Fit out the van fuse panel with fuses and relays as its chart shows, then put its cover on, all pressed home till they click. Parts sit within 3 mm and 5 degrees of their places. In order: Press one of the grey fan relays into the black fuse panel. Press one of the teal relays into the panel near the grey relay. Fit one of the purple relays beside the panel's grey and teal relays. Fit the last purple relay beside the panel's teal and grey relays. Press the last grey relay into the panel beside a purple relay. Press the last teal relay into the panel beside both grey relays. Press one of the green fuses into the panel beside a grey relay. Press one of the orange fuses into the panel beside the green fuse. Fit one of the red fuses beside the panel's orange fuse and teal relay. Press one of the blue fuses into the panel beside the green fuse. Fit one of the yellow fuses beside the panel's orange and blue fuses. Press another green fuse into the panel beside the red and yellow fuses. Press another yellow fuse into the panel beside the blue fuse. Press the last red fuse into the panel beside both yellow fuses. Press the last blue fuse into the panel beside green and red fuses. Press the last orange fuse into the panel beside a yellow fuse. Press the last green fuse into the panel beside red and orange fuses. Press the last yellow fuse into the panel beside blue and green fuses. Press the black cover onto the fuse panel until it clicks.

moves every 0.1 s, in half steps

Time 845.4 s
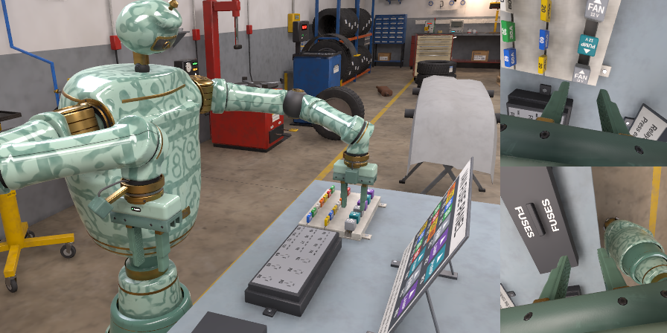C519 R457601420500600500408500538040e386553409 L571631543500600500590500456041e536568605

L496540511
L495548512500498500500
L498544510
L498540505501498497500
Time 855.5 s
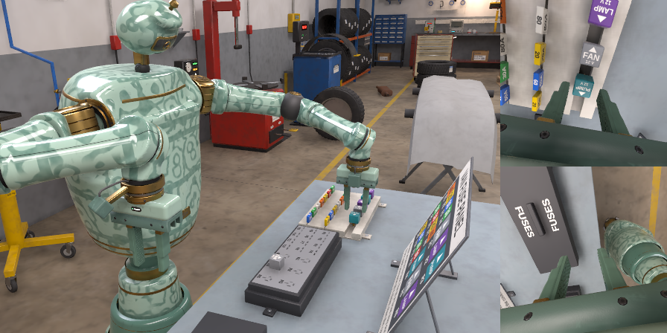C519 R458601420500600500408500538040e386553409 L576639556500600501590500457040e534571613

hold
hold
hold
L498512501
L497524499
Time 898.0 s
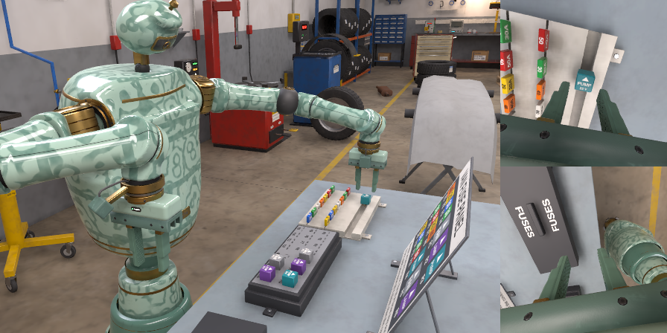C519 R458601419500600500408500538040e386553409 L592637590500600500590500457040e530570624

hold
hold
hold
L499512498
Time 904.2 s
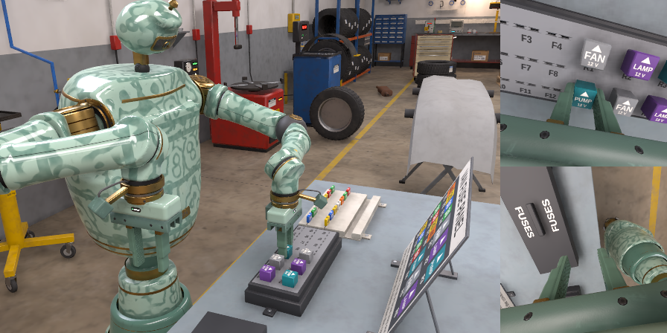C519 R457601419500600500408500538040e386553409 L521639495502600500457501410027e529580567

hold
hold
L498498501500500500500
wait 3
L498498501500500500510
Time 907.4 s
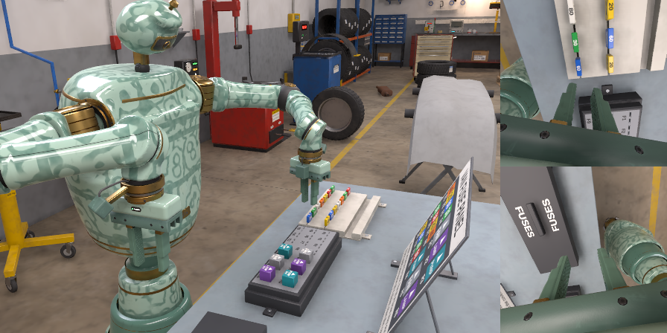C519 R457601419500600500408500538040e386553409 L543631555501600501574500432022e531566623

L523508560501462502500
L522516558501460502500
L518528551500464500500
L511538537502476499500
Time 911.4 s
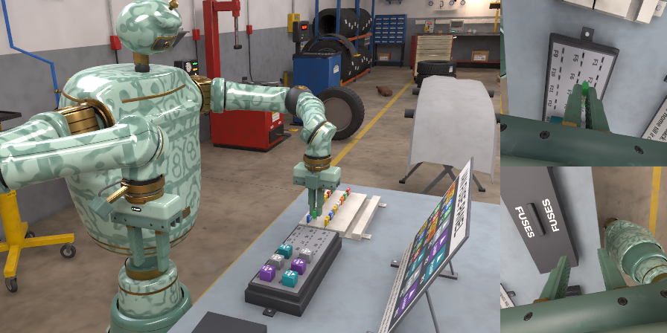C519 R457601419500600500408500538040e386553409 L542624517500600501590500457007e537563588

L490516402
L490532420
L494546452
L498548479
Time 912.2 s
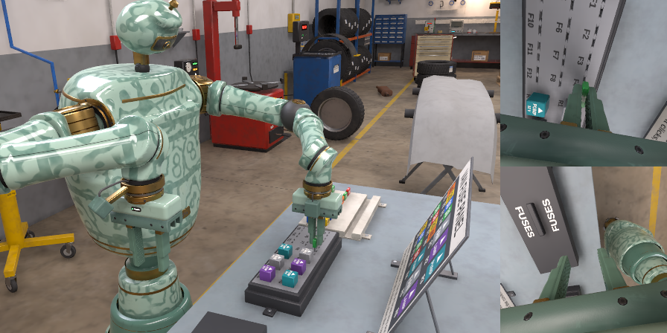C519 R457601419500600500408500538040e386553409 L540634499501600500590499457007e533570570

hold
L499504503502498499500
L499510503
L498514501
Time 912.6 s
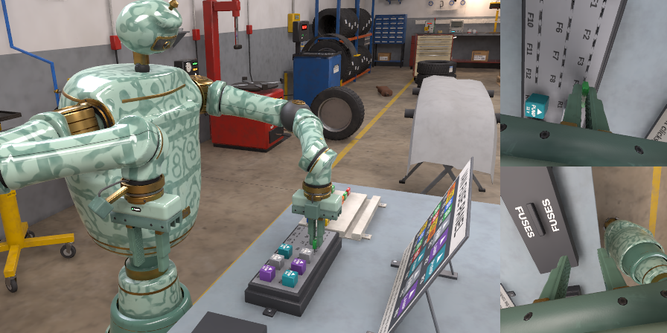C519 R457601419500600500408500538040e386553409 L540635499501600501591500458007e533570570

L500516500
L501518502
L501522502
L501526502
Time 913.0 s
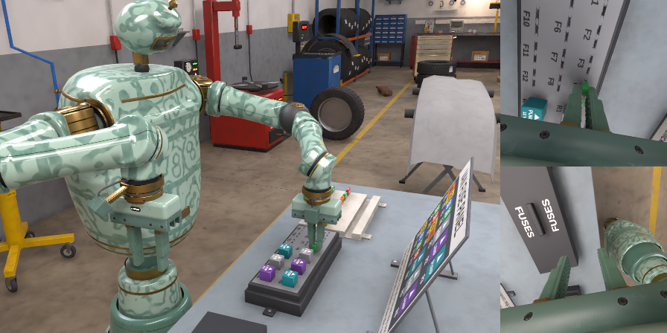C519 R457601420500600500408500538040e386553409 L540638499501600501590500457007e532572569

L500526500
hold
L501512502
L501506502
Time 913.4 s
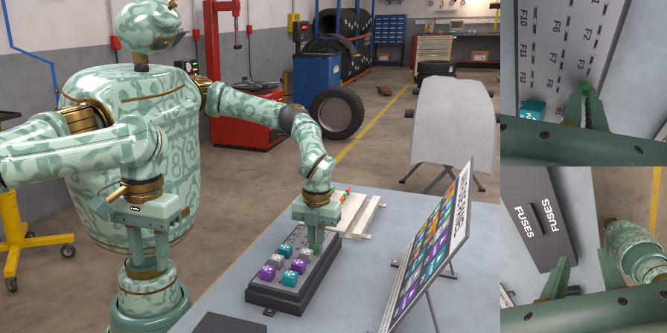C519 R457601420500600500408500538040e386553409 L540639499501600501590499457007e532573569

L501498502
hold
hold
hold
hold
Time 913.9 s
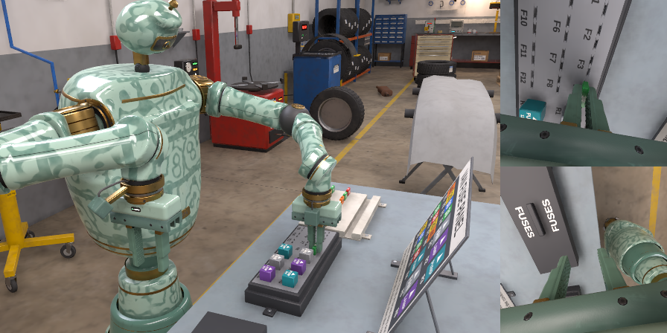C519 R457601419500600500408500538040e386553409 L540639499501600501590500457007e532573569

L500496500500500500515
hold
hold
L498500501
L498496501
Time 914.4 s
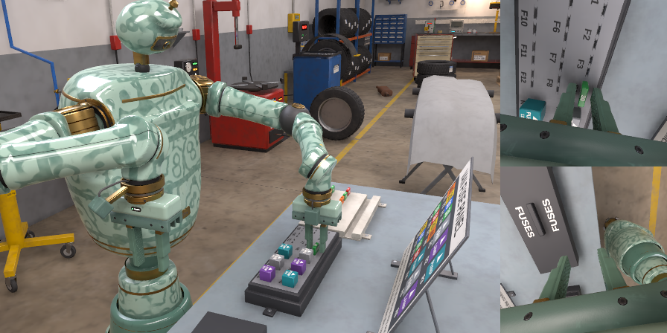C519 R457601419500600500408500538040e386553409 L540639499501600501591500457022e532573569

L500474504
L504450512
L507446537
L511456564
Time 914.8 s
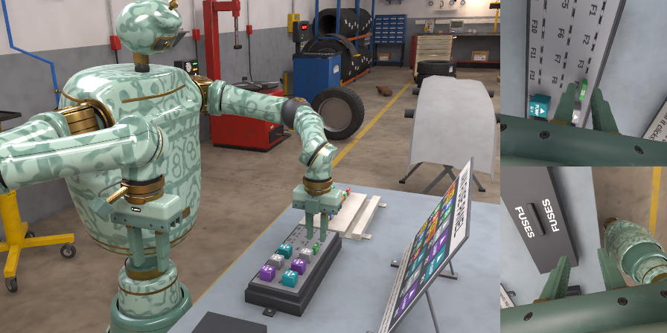C519 R457601419500600500408500538040e386553409 L540631502501600501591499458022e534568573

L516476588
L519490602
L520500608
L519504611
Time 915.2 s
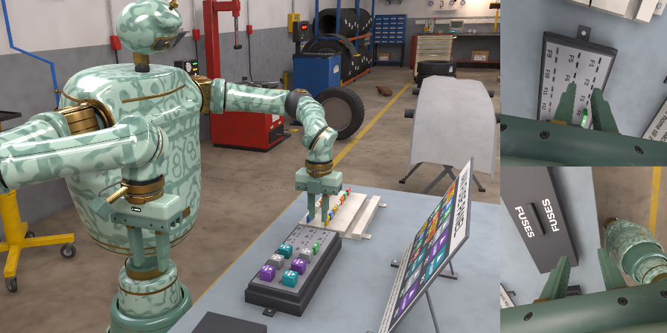C519 R458601419500600500408500538040e386553409 L544628522501600501591499458022e537565593

L519508611
L519508611
L521508610
L521506610
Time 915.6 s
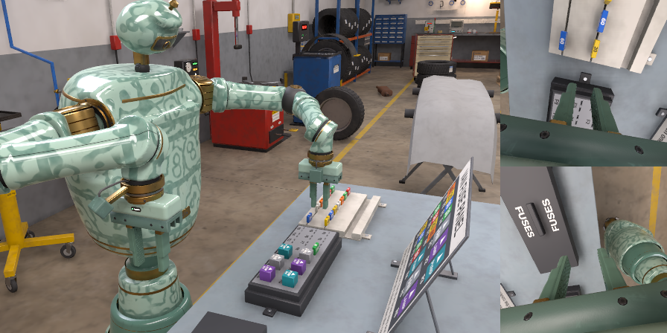C519 R457601419500600500408500538040e386553409 L548629544501600501591499457022e534566614

L521508610
L520506608
L520506608
L520508608
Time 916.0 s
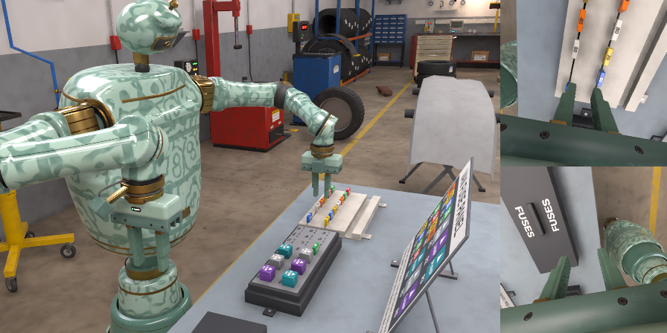C519 R457601419500600500408500538040e386553409 L552631567501600501590500457022e526565633

L519514602
L516524590
L510536562
L505542533
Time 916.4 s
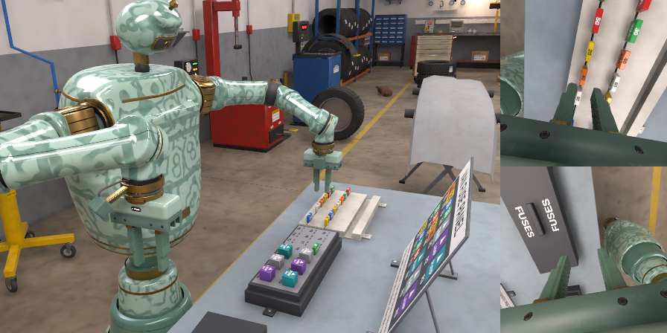C519 R457601420500600500408500538040e386553409 L556636585501600501591500457022e518565644

L502528513
hold
L500500500
hold
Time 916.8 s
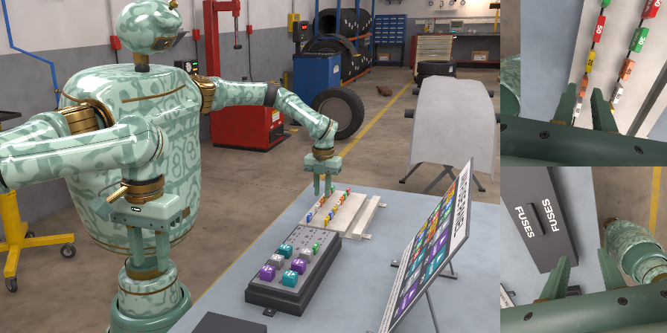C519 R457601419500600500408500538040e386553409 L556639587501600501590500457022e518566645

L500502500
L500512500
L499524498
L499528498
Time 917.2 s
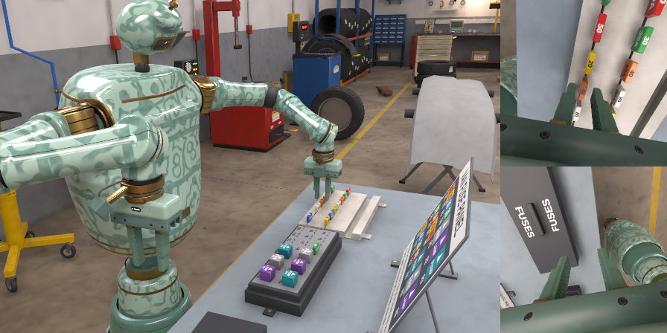C519 R457601419500600500408500538040e386553409 L556643586501600501590500457022e518567644

L498526501
L498518501
L500510500
L500504500
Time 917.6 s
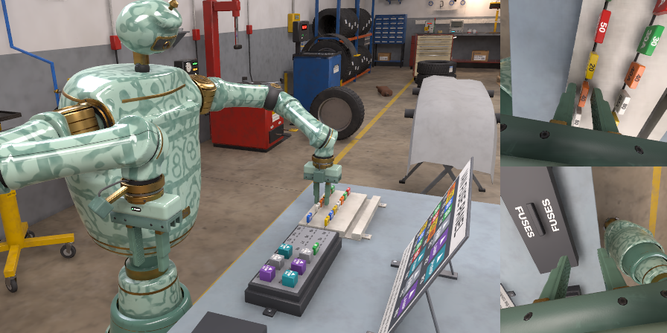C519 R457601419500600500408500538040e386553409 L556646587501600501591500457022e518569643

hold
hold
L500498500498502501478
hold
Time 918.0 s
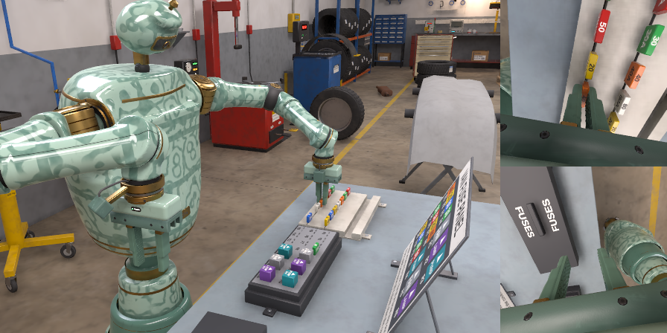C519 R457601419500600500408500538040e386553409 L556646586500600501590500457007e518569643

L498500501500500500500
L498500501
L500494500
L500474500
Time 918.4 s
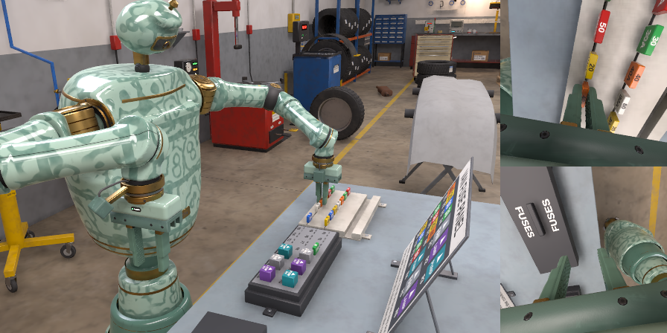C519 R457601419500600500408500538040e386553409 L556645586500600501590500457007e518569643

L499450498
L496432491e499472507
L493426477
L486434453
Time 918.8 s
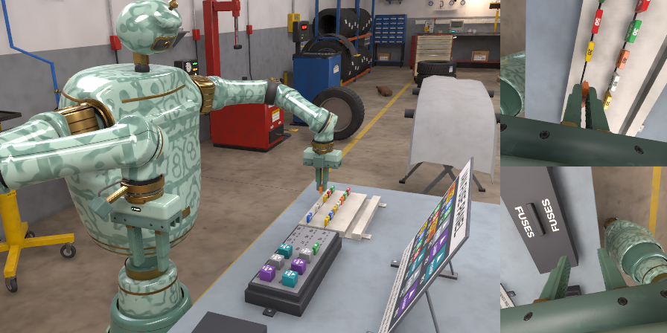C519 R457601420500600500408500538040e386553409 L555632583501600501590499457007e518564644

L479450430
L475468412
L472482402
L468492398
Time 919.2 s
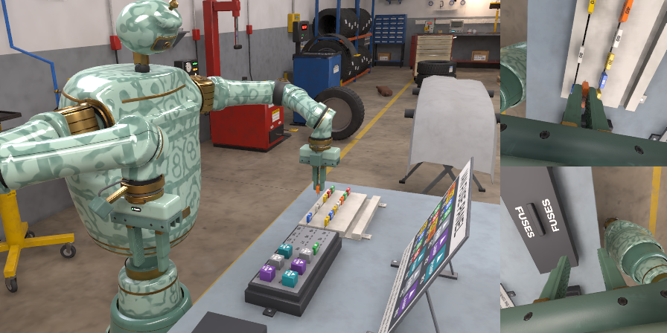C519 R457601419500600500408500538040e386553409 L550626565501600501590500457007e526563634

L468494398
L468496398
L468496395
L468496395
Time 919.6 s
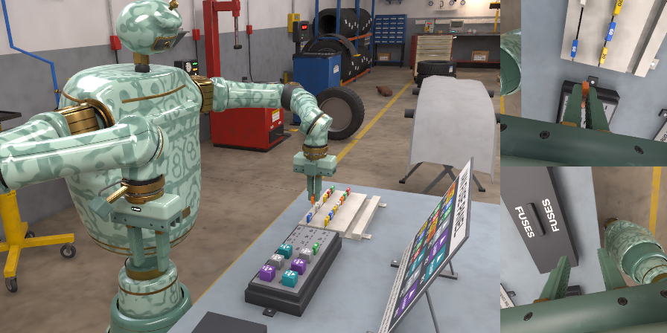C519 R457601419500600500408500538040e386553409 L543625543500600501590500457007e534564616

L468496395
L468494398
L468494398
L469496397
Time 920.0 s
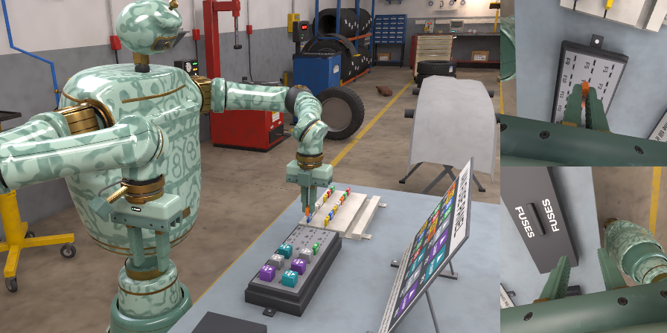C519 R457601419500600500408500538040e386553409 L537624521500600501590500457007e537563595

L470502399
L473516413
L477534431
L486546458
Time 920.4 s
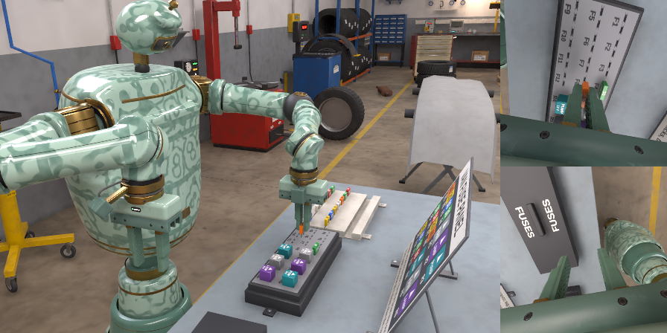C519 R457601419500600500408500538040e386553409 L532629504500600502590500457007e535566576

L496546482
L500532496
hold
hold
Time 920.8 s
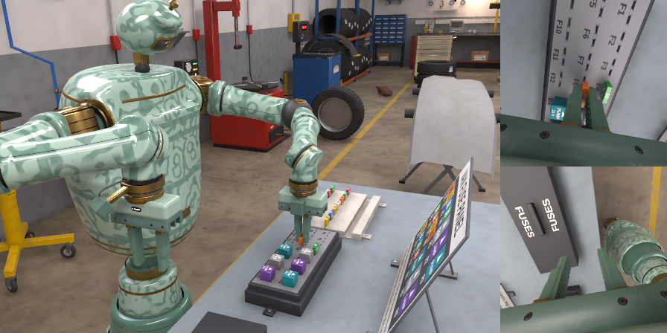C519 R457601419500600500408500538040e386553409 L532634503501600501590500457007e534570574

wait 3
L499498503
hold
L499500503
hold
hold
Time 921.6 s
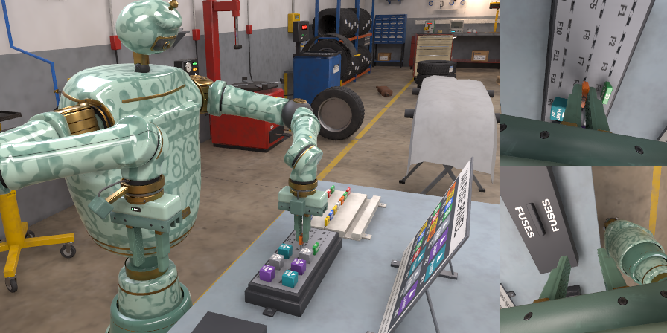C519 R457601419500600500408500538040e386553409 L532634503501600501590500457007e534570574

L500504500
L498510501
L498514501
L500516500
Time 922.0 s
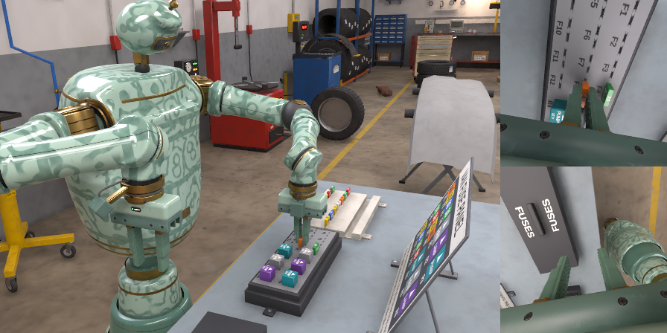C519 R457601419500600500408500538040e386553409 L532636503501600501590500457007e534571574

L500518500
L500520500
L500524500
L500526500
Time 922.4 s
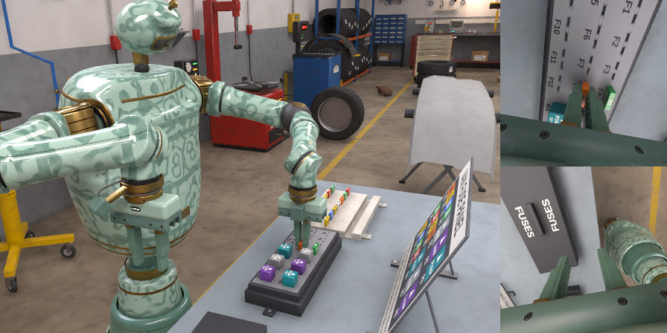C519 R457601420500600500408500538040e386553409 L532639503501600501590500457007e533573574

hold
L501514502
L501506502
L499500503
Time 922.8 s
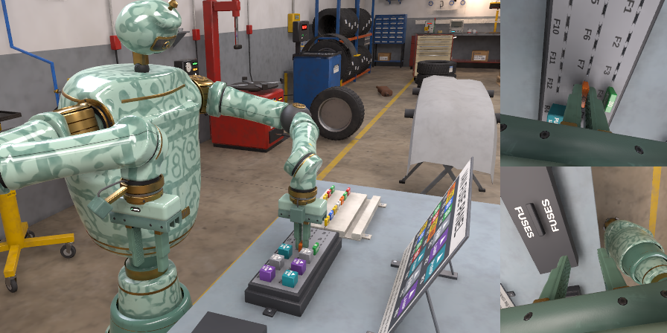C519 R457601419500600500408500538040e386553409 L532639503501600501590500457007e533573574

L498498501
hold
hold
hold
L500498500500500500515
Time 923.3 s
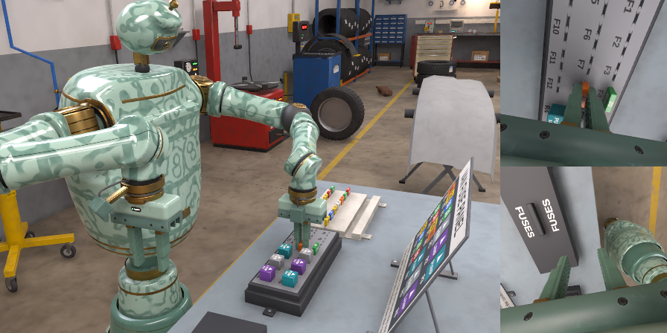C519 R458601419500600500408500538040e386553409 L532639503501600501590500457007e533573574

hold
hold
hold
L499494503
L501472506
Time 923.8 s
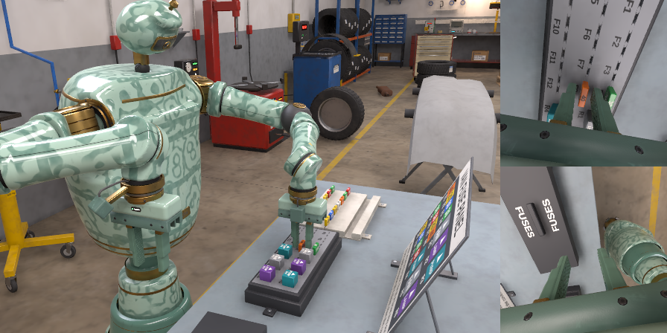C519 R457601419500600500408500538040e386553409 L532639503501600501590500457022e533573574

L504448513
L512442539
L522456567
L530476592
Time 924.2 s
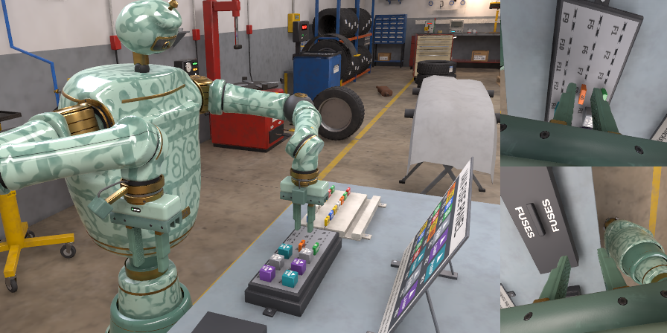C519 R457601419500600500408500538040e386553409 L534629510501600500590499457022e536566582

L534492606
L536500609
L535504612
L536506614
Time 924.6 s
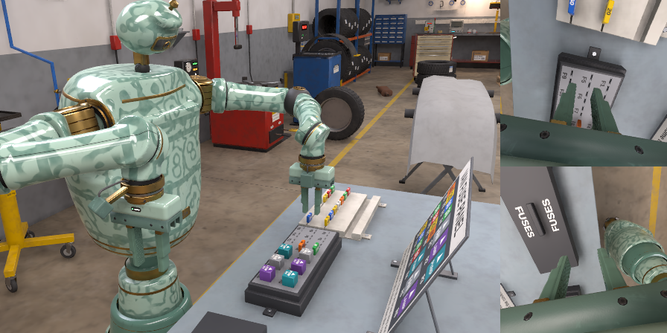C519 R457601419500600500408500538040e386553409 L541628533501600500590499457022e536565604

L536506614
L537506611
L537506611
L537506611
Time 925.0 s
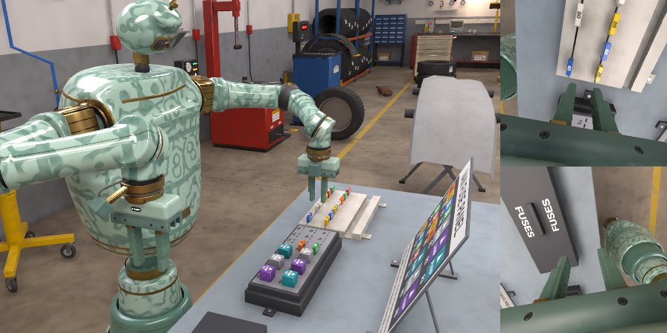C519 R457601419500600500408500538040e386553409 L549629556501600500590500457022e530565625

L535504612
L535506612
L537504611
L536506609
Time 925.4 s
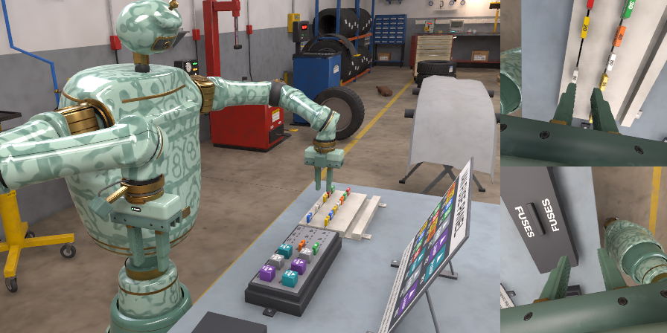C519 R457601420500600500408500538040e386553409 L556630579500600500590500457022e521564641

L537506611
L533512604
L530520592
L521534565
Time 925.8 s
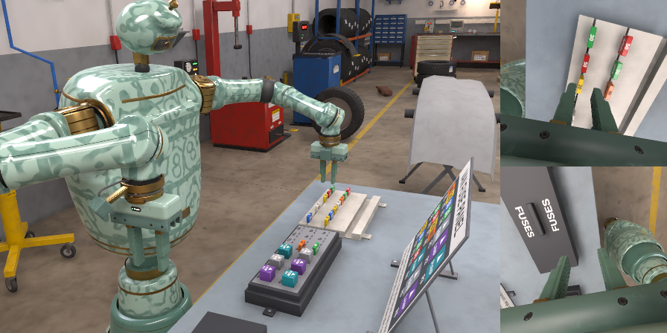C519 R457601420500600500408500538040e386553409 L563633600500600500590500457022e513563650

L512542539
L503530516
L500512504
hold
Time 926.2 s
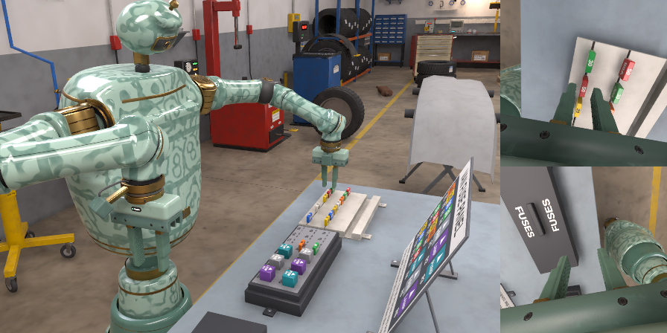C519 R458601419500600500408500538040e386553409 L565639605500600501590500457022e512564650

hold
hold
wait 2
L501498497
hold
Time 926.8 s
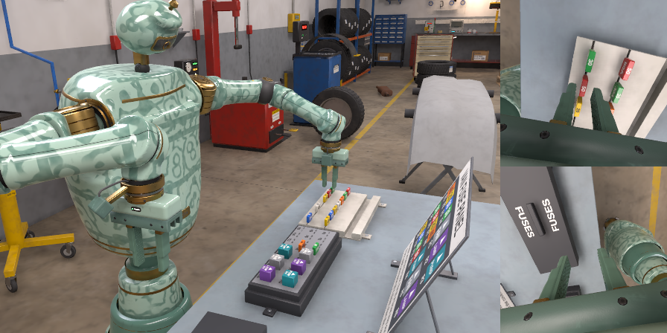C519 R457601420500600500408500538040e386553409 L565639605500600501590500457022e512564650

L499500498
hold
hold
L498512501
L498524501
